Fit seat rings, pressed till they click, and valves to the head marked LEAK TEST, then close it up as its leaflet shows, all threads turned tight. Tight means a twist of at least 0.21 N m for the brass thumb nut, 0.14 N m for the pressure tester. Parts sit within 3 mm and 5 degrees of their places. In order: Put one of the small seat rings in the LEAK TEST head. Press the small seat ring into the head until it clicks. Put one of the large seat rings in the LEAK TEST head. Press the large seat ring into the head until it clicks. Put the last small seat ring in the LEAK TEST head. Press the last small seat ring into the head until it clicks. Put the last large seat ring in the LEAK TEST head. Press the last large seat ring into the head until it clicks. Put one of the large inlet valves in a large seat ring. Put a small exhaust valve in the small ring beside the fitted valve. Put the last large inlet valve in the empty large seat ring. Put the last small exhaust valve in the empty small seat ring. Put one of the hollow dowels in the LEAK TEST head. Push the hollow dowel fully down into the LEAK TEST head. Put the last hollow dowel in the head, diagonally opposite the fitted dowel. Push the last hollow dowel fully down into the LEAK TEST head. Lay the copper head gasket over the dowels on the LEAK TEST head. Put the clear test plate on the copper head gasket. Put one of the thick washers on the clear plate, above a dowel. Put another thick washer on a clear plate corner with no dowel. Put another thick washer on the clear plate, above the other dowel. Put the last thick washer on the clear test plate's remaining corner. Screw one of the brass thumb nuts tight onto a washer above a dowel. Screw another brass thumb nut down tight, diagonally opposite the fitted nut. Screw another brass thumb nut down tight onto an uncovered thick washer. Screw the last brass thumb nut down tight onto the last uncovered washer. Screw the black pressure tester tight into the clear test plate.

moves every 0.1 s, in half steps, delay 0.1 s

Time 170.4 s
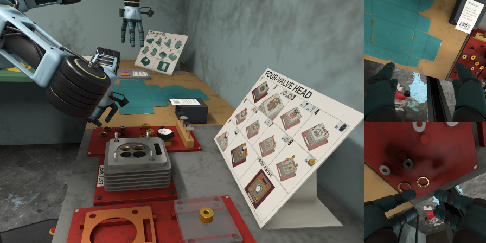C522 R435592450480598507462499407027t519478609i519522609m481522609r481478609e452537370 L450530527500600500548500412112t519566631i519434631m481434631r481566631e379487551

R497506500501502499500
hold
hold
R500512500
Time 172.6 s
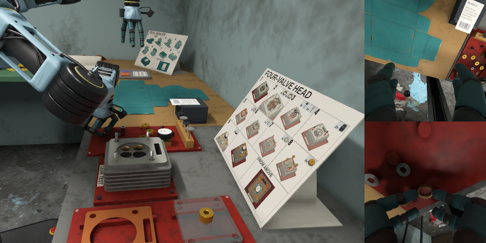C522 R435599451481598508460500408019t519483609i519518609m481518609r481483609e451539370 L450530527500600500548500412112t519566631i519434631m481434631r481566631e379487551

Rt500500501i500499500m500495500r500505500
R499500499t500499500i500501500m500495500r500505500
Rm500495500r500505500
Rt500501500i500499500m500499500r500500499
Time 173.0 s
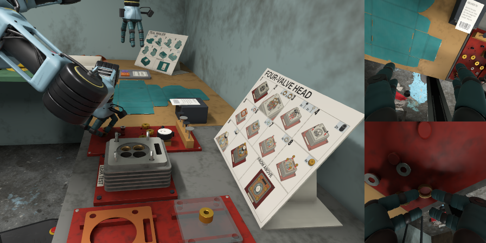C522 R435599451481598508460500408019t519483609i519518609m481513609r481488609e451539370 L450530527500600500548500412112t519566631i519434631m481434631r481566631e379487551

Rt500503499i500496498m500499498r500501498
Ri500495498m500499498r500501498
Ri500496498
Rt500503499i500496498m500498499r500502499
Ri500496498m500498499r500502499
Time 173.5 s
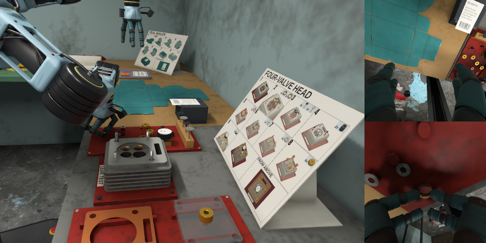C522 R435599451481598508460500408015t519485608i519515608m481511607r481490607e451539370 L450530527500600500548500412112t519566631i519434631m481434631r481566631e379487551

Rt500503499i500495498m500498499r500503499
Rm500498499r500503499
Rt500504498i500494497m500498499r500503499
R499490499
R497474497t500505498i500493497m500498499r500502499
R504448490500510500500t500504498i500494497m500499500r500501500
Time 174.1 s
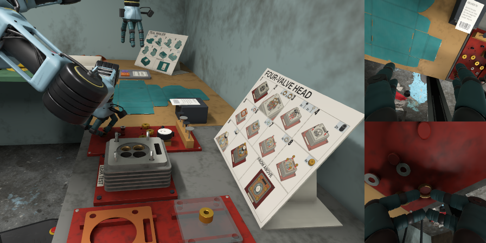C522 R435598450481598508460500408014t519485608i519516609m481508606r481493606e451538370 L451530527500600500548500412112t519566631i519434631m481434631r481566631e379487551

R515424475500526500500t500502499i500495498m500501501r500498501
R532412453500550500500
R548410426500574500500t500503499i500495497
R563418407500592500500i500494496m500499500r500500501
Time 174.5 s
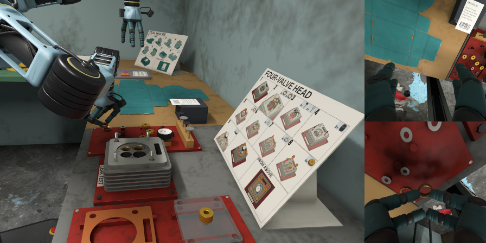C522 R440584444484598513440500420014t519485609i519515609m481509607r481492607e451531360 L450530527500600500548500412112t519566631i519434631m481434631r481566631e379487551

R573430394500604500500t500504498r500501499
R577442387500612500500i500493496m500498499r500502499
R583454382499616501500t500505497i500492495m500498499r500502498
R583466376499618501500r500502499
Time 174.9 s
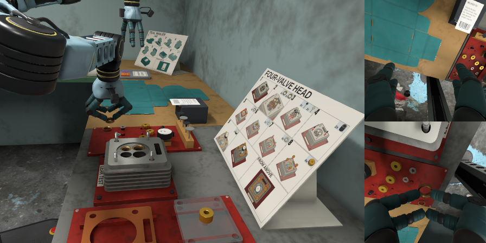C522 R453574426495598520404500472014t519485609i519515609m481508606r481493606e441511340 L451530527500600500548500412112t519566631i519434631m481434631r481566631e379487551

R588478372500618500500m500498499r500502499
R583496373500616500500e425402459
R578516379500608500500e441432476
R560536401500586500500e466466488
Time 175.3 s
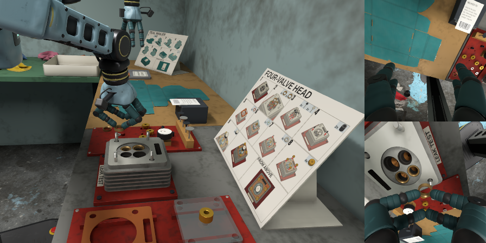C522 R468572404508598520408499540014t519485609i519515609m481507606r481493606e428493331 L450530527500600500548500413112t519566631i519434631m481434631r481566631e379487551

R540548432499556499500
R518542464499530499500
R505528485
R497510497
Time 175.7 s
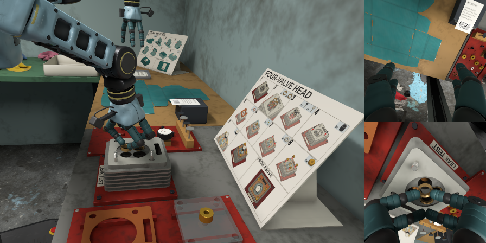C522 R474580395513598517422499562014t519485609i519515609m481507606r481493606e426491331 L451530527500600500548500412112t519566631i519434631m481434631r481566631e379487551

Rt500504498i500494497m500501501r500500501
Rt500503499i500495498m500502502r500498502
hold
Ri500495497
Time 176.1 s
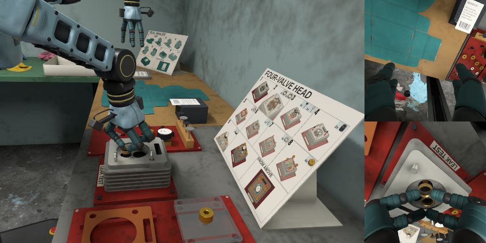C522 R474580395513598517422500562014t519485610i519515610m481508607r481492607e426491331 L451530527500600500548500412112t519566631i519434631m481434631r481566631e379487551

Rm500501500
R497498503
hold
hold
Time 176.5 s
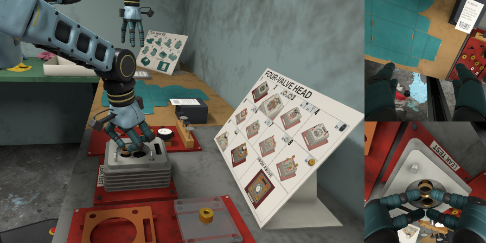C522 R474580395513598517422500562014t519485610i519515610m481509607r481492608e426491331 L451530527500600500548500412112t519566631i519434631m481434631r481566631e379487551

hold
R497502500
R496506498
R496510498
R497510500
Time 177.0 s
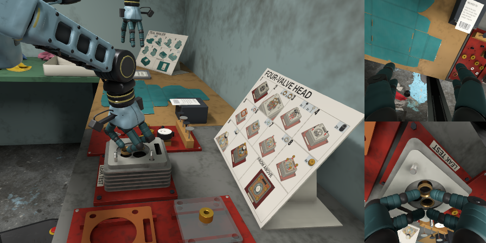C522 R474581395513598517422500562014t519485610i519515610m481509607r481492608e427492331 L451530527500600500548500412112t519566631i519434631m481434631r481566631e379487551

R497510500
R499508499
hold
R497502500
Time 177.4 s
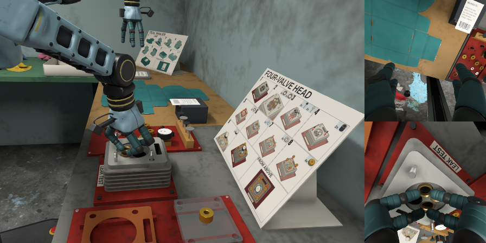C522 R474583395513598517422500562014t519485610i519515610m481509607r481492608e427492331 L451530527500600500548500412112t519566631i519434631m481434631r481566631e379487551

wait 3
Rt500502499i500496498
Rt500501499i500499499
Rt500499500i500501500m500501500r500499500
Rt500496500i500504500m500504500r500496500
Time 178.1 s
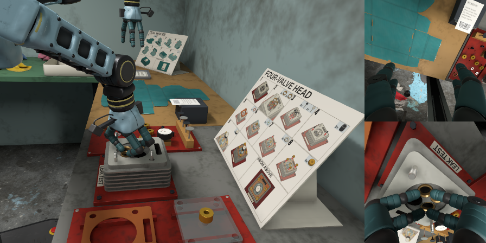C522 R474583395513598517422500562014t519485610i519515610m481509607r481492608e427492331 L451530527500600500548500412112t519566631i519434631m481434631r481566631e379487551

Rt500495500i500505500m500505500r500495500
Rt500497500i500503500m500507501r500492501
Rm500506501r500493501
Rm500505501
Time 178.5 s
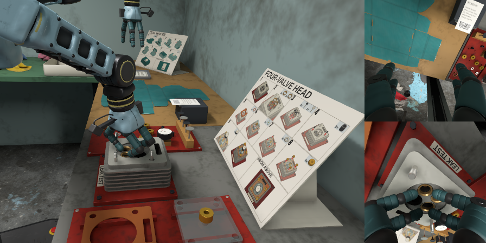C522 R474583395513598517422500562022t519481610i519519610m481515608r481486608e427492331 L451530527500600500548500412112t519566631i519434631m481434631r481566631e379487551

Rm500503501
hold
Ri500499499
R499498501r500499500
R499496501
R499492501
R497490500
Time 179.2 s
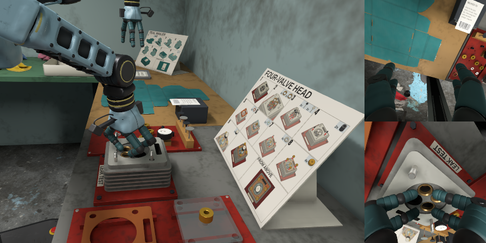C522 R474583395513598517422500562022t519481610i519519609m481518609r481482609e427492331 L451530527500600500548500412112t519566631i519434631m481434631r481566631e379487551

hold
hold
hold
hold
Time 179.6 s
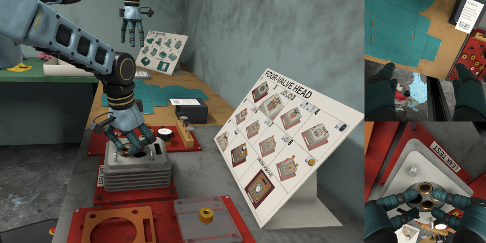C522 R474582395513598517422500562021t519481610i519519609m481518609r481481609e427492331 L451530527500600500548500412112t519566631i519434631m481434631r481566631e379487551

R500498503t500506499i500495500m500495500r500505500
hold
R500498503
Rt500501500i500499500m500499500r500501500
R499500501t500504497i500493496m500493496r500507496
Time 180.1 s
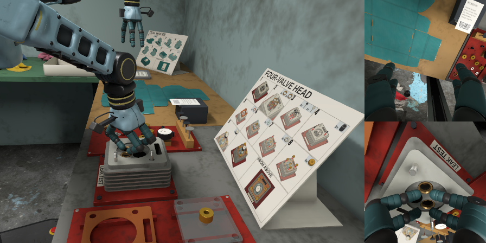C522 R474582395513598517422500562011t519486609i519514609m481514609r481486609e427492331 L451530527500600500548500412112t519566631i519434631m481434631r481566631e379487551

R497502503t500502500i500498500m500498500r500502500
R497506503t500505498i500493496m500493496r500507496
R497508500t500499502i500501502m500501502r500499502
R497512500
R497514500t500498502
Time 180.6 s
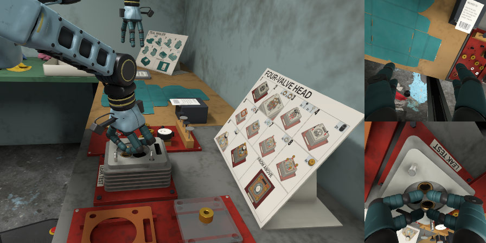C522 R474583395513598517422500562004t519489608i519510607m481509607r481490607e428493331 L451530527500600500548500412112t519566631i519434631m481434631r481566631e379487551

R497516503
R499520501
R499522501
R499526499i500502503
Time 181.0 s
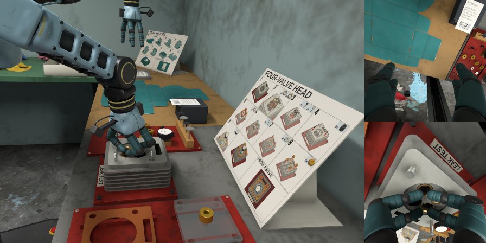C522 R474584396513598516422500562004t519490607i519510606m481511609r481488609e429494331 L450530527500600500548500412112t519566631i519434631m481434631r481566631e379487551

R499526499t500498503i500503504
R499526499t500497504i500504506
Rt500497505
Rt500496506i500505507
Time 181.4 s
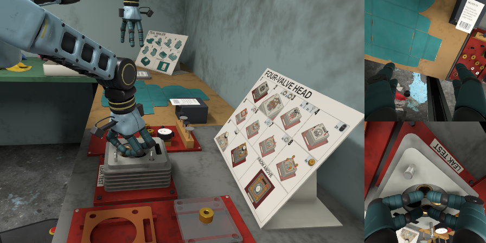C522 R474585396513598515421501562003t519490606i519509605m481511609r481488609e429495332 L450530527500600500548500412112t519566631i519434631m481434631r481566631e379487551

Rt500496507i500506508
Rt499495508i500506509
Ri500507509
R500522497t500487508i500515509m500507500r500493500
R500508497t499477507i500525508m500513500r500487500
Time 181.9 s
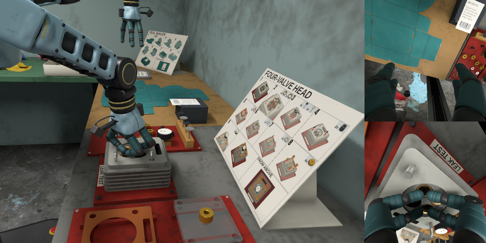C522 R474585396513598515421501562003t520490606i519509606m481511609r481488609e429495332 L450530527500600500548500412112t519566631i519434631m481434631r481566631e379487550

R500488500t499473507i500529508
R497462506504498499500t501472506i500532508r500492500
R491444520504494499500t502479503i500527505m500504500
R473434553501486499500t501493501i500507501m500499499r500501499
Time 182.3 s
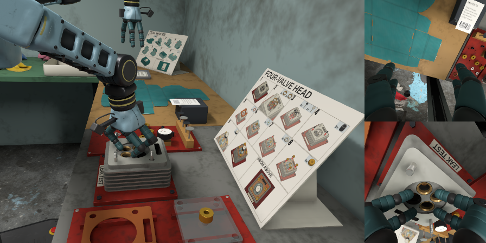C522 R474581396512598516421500562043t518471613i519530613m481523609r481476609e428493331 L451530527500600500548500412112t519566631i519434631m481434631r481566631e379487550

R454438588501476499500t500510495i500484491m500488493r500513493
R438458620500468500500t500503497i500497497m500501500r500499500
R432478634500464500500t500503497i500497497
R430498641501462501500t500501498i500499498m500503502r500497502
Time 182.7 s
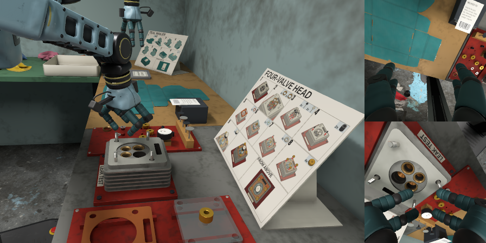C522 R466572411511598517413501550032t518475611i519523610m481519607r481481607e434501334 L450530527500600500548500413112t519566631i519434631m481434631r481566631e379487551

R430510641501462501500t500501499i500500499m500504502r500496502e586628587
R429522640503462500500e578624611
R429530640501462499500e568616626
R429540637501464499500
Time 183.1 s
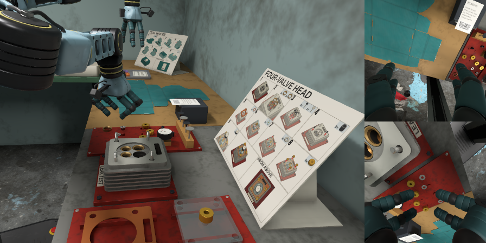C522 R455574435506598520404500529032t518475609i519524609m481524609r481476609e448522351 L451530527500600500548500412112t519566631i519434631m481434631r481566631e379487551

R431548633500464500500
R436560622500468500500
R444570603501472499500
R460572574503480500500
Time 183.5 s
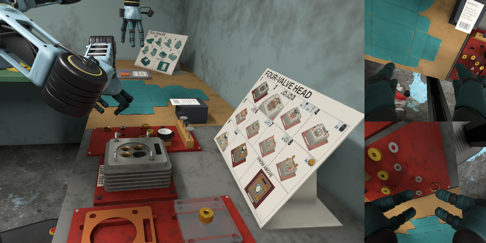C522 R444583458502598520400500509033t518475610i519524609m481525609r481475609e453537373 L451530527500600500548500412112t519566631i519434631m481434631r481566631e379487551

R475564543503486500500
R487542518
hold
hold
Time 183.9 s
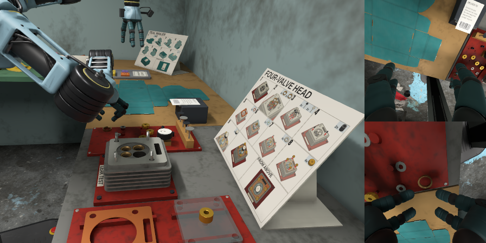C522 R440593466500598520400500501033t518475610i519524609m481525609r481475609e451542379 L450530527500600500548500412112t519566631i519434631m481434631r481566631e379487551

hold
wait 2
R499500499
R500502497
hold
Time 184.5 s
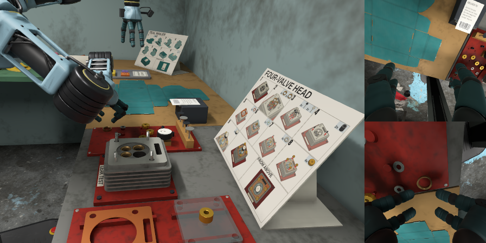C522 R440593465500598521400500501033t518475610i519524609m481525609r481475609e451542378 L450530527500600500548500412112t519566631i519434631m481434631r481566631e379487551

hold
hold
R500512500
R499522501
